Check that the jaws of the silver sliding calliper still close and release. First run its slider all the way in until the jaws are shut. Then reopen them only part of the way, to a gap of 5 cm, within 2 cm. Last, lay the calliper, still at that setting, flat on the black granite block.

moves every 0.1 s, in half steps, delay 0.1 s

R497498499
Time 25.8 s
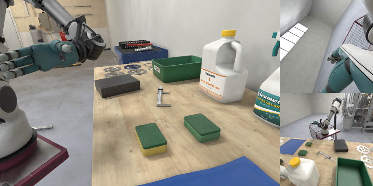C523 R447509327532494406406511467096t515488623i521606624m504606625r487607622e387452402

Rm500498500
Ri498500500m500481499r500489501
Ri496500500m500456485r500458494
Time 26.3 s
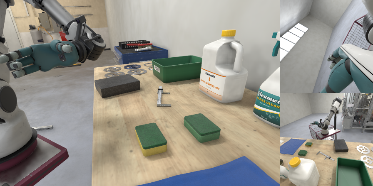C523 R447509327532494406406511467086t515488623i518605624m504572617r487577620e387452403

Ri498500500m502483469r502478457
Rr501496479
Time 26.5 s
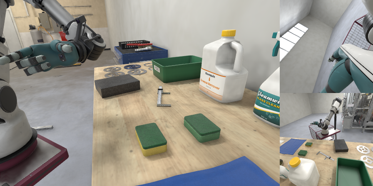C523 R447509327532494406406511467072t515488623i516604624m506545585r490540580e387452403

Rm500499494r500499493
Rt500501500i500499500m500500496r500500495
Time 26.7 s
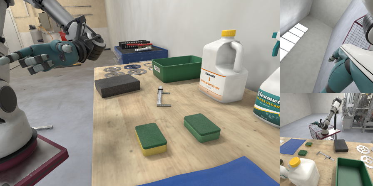C523 R447509327532494406406511467072t515488623i516605624m506544578r490539570e387452403

R503500507502498488500t500512501i500489501m500500497
R513506523502494473500t500514501i500488501
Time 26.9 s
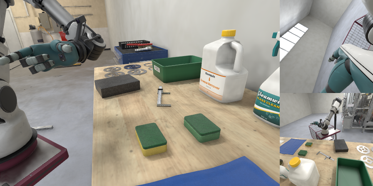C523 R447509327533494406406512467070t515489623i516604624m506544575r490539567e387452403

R525514541506490457500t500515501i500485501
R536518557509490442500t500513500i500486500
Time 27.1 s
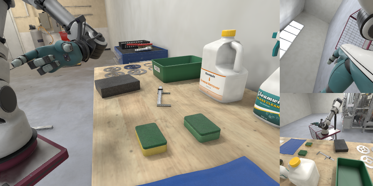C523 R450511330534490407410524465054t515500624i516594625m506544575r490540566e386453404

R541522563512490435500t500513500i500487500
R542522565514492434500t500513500i500488500
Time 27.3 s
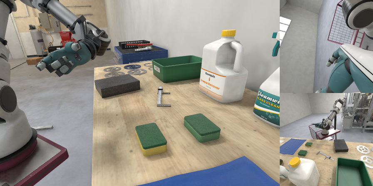C523 R454513337535486407419546463041t515508624i516584625m506544575r490540566e384456408

R544522566516494433500t500512500i500488500
R543522564519498434500t500510500i500489500
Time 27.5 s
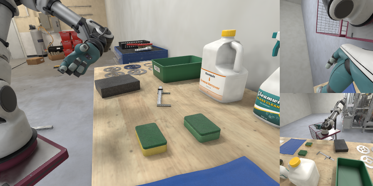C523 R459516345533482407435567464030t515515624i516577625m506544575r490540566e382460413

R544520566522502433500t500508500i500495500e489538537
R544520566525504434500t500502500i500497500
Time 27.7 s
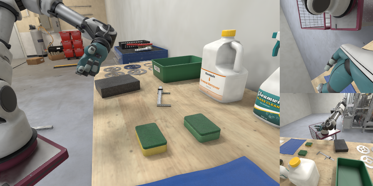C523 R464518352528480406454583469020t515522624i516570625m506544575r490540566e381464417

R545518564526506437500i499500500
R545518564527508439500t500504499i500493499m500500499r500500499
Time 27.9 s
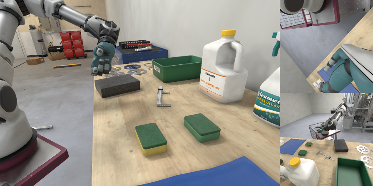C523 R469521360521483404476595478018t515524624i516570625m506544575r490540566e380468421

R545518564530510440500t500501500i500499500r500501500
R543516563532512442500t501508499i501493499m500500499r500500499
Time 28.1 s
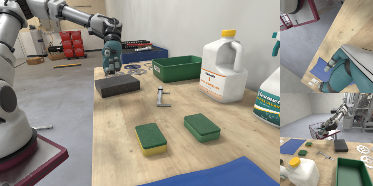C523 R474524367514489402499599489015t515525624i515567625m506544574r490540565e380471424

R544516562535516443500t500500501i500502500m500500501r500500501
R544516562538518446500t500499500i499502500m500500501e508522519
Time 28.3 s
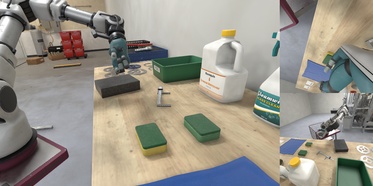C523 R478526372509496401515599498014t515526624i516566625m506544574r490540566e381474426

R545516564541520447500e509520516
R543516563544522448500e510516513
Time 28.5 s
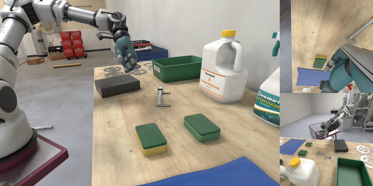C523 R484529382501513401541590512014t515526624i515567625m506544574r490540566e382477428

R544516560545522452500e510512509
R543518558547524455500e512510508
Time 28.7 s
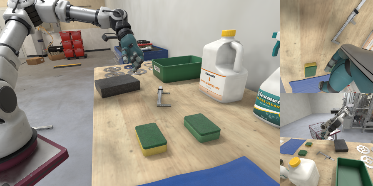C523 R489532389497529404559578521015t515525624i515568625m506544575r490540566e383479430

R543518558550526458500e513508506
R540518557551528462500
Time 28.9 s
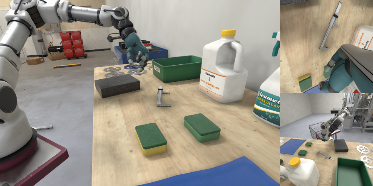C523 R494535396494546411573563528016t515525624i515568625m506544575r490540566e384480431

R540520557554528463500
R539522553554528467500
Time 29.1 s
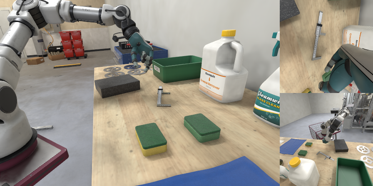C523 R499538403493563423584545529016t515525624i515568625m506544575r490540566e386481432

R540524551557530470500
R540526551559530474500
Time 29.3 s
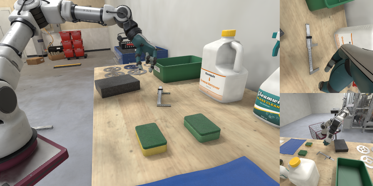C523 R504541410494578438592529527016t515525624i515568625m506544575r490540566e387481432

R537530550558530479500
R537534548561532480500e523490493
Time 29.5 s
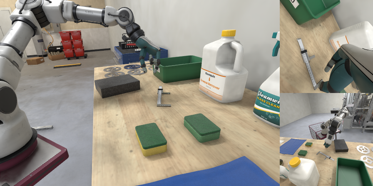C523 R508545417496590457597515521016t515525624i515568625m506544575r490540566e389480431

R535538544562532483500e528484489
R532544543562530488500e537474479
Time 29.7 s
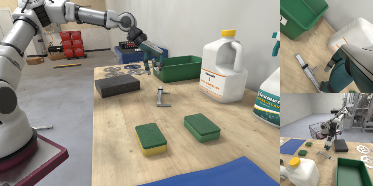C523 R513550423499598479599504511016t515525624i515568625m506544575r490540566e392479430

R529548536560528493500e544466471
R522548528554524495500e550462464
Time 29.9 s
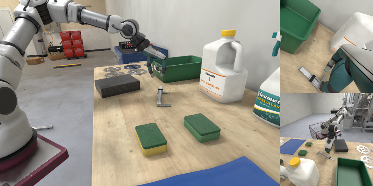C523 R517555429501600502600499500016t515525624i515568625m506544575r490540566e396477429

R514546518546520496500e551462460
R506542509539516499500e543478474
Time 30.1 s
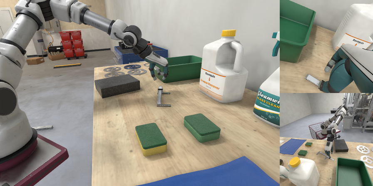C523 R520560433504598520600498491016t515525624i515568625m506544575r490540566e401474425

R503534501526510500500e527504498
R500524500511504500500e510522515
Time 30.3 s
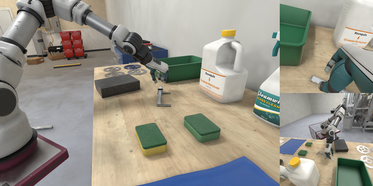C523 R521565434505594532599500486016t515525624i515568625m506544575r490540566e406471422

R498514501e500520517
hold
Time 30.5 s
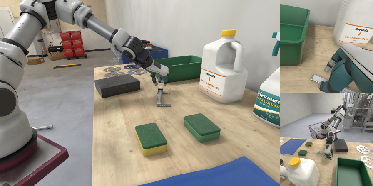C523 R521568434505594535599500485016t515525624i515568625m506544575r490540566e407473424

hold
hold
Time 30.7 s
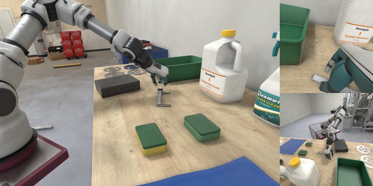C523 R521568434505594535599500485016t515525624i515568625m506544575r490540566e407474425

R497496499
hold
R495492498
hold
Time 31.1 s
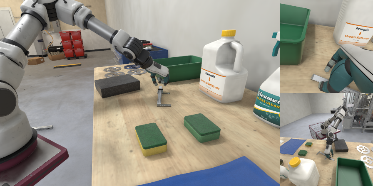C523 R521568434505594535599500485016t515525624i515568625m506544575r490540566e407474425

hold
hold
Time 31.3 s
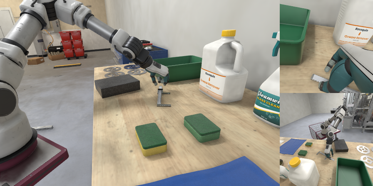C523 R521567434505594535599500485016t515525624i515568625m506544575r490540566e407473424

R497498499
R498502496502500499500
R500506496
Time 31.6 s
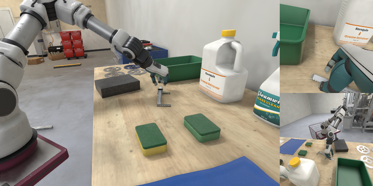C523 R521568434505594535599500485016t515525624i515568625m506544575r490540566e407474424

R500508496
R500506496
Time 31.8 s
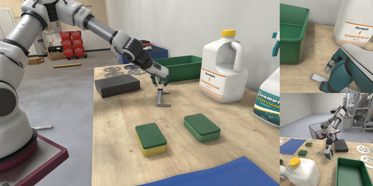C523 R521569434505593535599500485016t515525624i515568625m506544575r490540566e407474425

R500506496
R498506496
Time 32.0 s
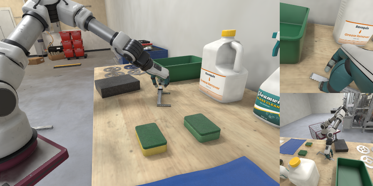C523 R521570433505593535599500485016t515525624i515568625m506544575r490540566e408475425

R497508497
R497508499
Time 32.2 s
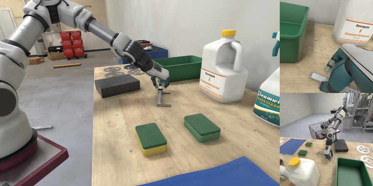C523 R521571433505593535599500485016t515525624i515568625m506544575r490540566e408476426

R497508499
R497496499
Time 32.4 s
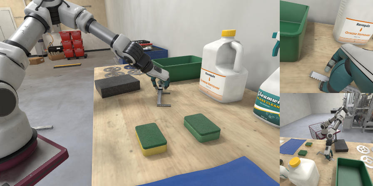C523 R521572433505593535599500485016t515525624i515568625m506544575r490540566e408477427

hold
hold
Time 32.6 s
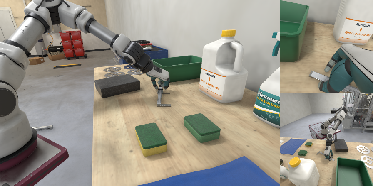C523 R521572433505593535599500485016t516525624i515568625m506544575r490540566e408477427

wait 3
Rt499500500
hold
hold
Rt500504500i500496500
hold
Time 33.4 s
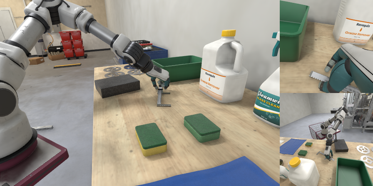C523 R521572433505593535599500485016t515525624i515568625m506544575r490540566e408477427

Rt500504500i500496500
Rt500504500i500496500
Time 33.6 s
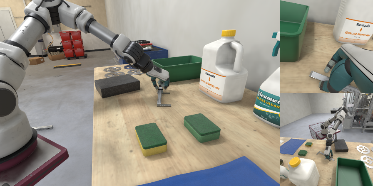C523 R521572433505593535599500485012t515528624i515566625m506544574r490540566e408477427

Ri500496500
Rt499503500i500496500
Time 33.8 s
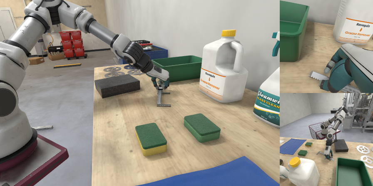C523 R521572433505593535599500485009t515530624i515564625m506544574r490540566e408477427

Rt499504500i500496500
Rt500504500i501496500
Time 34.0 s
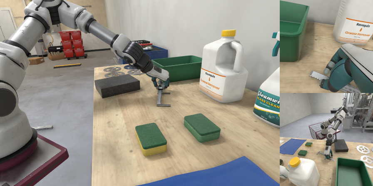C523 R521572433505593535599500485007t515531624i515562625m506544574r490540566e408477427

Rt500504500i501495500
Rt500501500i500499500
